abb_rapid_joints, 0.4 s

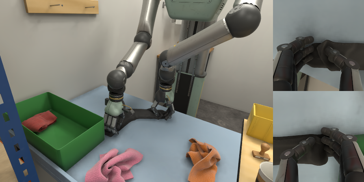R joints 23 -6 -14 56 2 -77 14, 582 -97 21, 4 0 -100, 100 0 4, 14, tips 0 -17 145, 23 14 146, 0 14 146, -23 19 147. L joints 64 8 -122 88 -54 -24 -67, 352 25 20, 0 1 -100, 56 -83 -1, 22, tips 0 22 144, 23 -19 146, 0 -18 146, -23 -19 146. Torso joints 940. Base. Camera 1044 293 506, -76 -48 -44, -55 83 5
T_ROB_R: MoveAbsJ [23.3,-6.3,-14.4,55.6,2.2,-77.0,13.9], vmax, fine, tool0;
T_ROB_R: g_MoveTo 13.8;
T_ROB_R: Set_thumb [0.0,-17.3,144.8];
T_ROB_R: Set_index [23.0,14.1,146.4];
T_ROB_R: Set_middle [0.0,14.2,146.3];
T_ROB_R: Set_ring [-23.0,18.7,146.8];
T_ROB_L: MoveAbsJ [64.4,7.9,-121.8,87.7,-54.3,-24.0,-66.7], vmax, fine, tool0;
T_ROB_L: g_MoveTo 22.0;
T_ROB_L: Set_thumb [0.0,21.7,144.2];
T_ROB_L: Set_index [23.0,-18.9,146.4];
T_ROB_L: Set_middle [0.0,-18.0,146.0];
T_ROB_L: Set_ring [-23.0,-18.6,146.2];
Set_torso [939.9];
Set_base [0.0,0.0,0.0];

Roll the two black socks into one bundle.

T_ROB_R: MoveAbsJ [23.6,-6.4,-14.2,54.6,2.0,-76.5,13.8], vmax, fine, tool0;
T_ROB_R: g_MoveTo 27.0;
T_ROB_R: Set_thumb [0.0,-27.0,145.8];
T_ROB_R: Set_index [23.0,18.1,146.5];
T_ROB_R: Set_middle [0.0,18.1,146.3];
T_ROB_R: Set_ring [-23.0,21.8,147.0];
T_ROB_L: MoveAbsJ [64.3,8.2,-122.0,88.0,-54.1,-24.2,-66.7], vmax, fine, tool0;
T_ROB_L: g_MoveTo 44.0;
T_ROB_L: Set_thumb [0.0,36.6,145.3];
T_ROB_L: Set_index [23.0,-25.5,146.4];
T_ROB_L: Set_middle [0.0,-26.5,146.0];
T_ROB_L: Set_ring [-23.0,-25.3,146.2];
